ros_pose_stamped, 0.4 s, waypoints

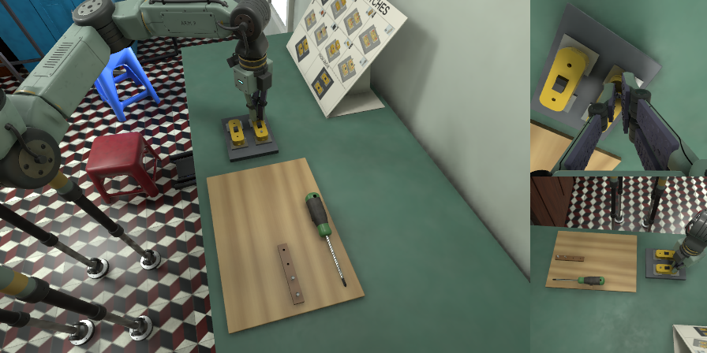R 679 216 56, -1 -1 -100, 78 63 -1, 6. Camera 650 -358 552, 5 58 -81, 99 -11 -2
pose: {position: {x: 0.6785, y: 0.2161, z: 0.0561}, orientation: {x: -0.431, y: -0.903, z: 0.006, w: 0.001}}
gripper: {position: 0.0065}

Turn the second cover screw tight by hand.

pose: {position: {x: 0.6818, y: 0.2175, z: 0.0559}, orientation: {x: -0.663, y: -0.749, z: 0.005, w: 0.000}}
gripper: {position: 0.0208}
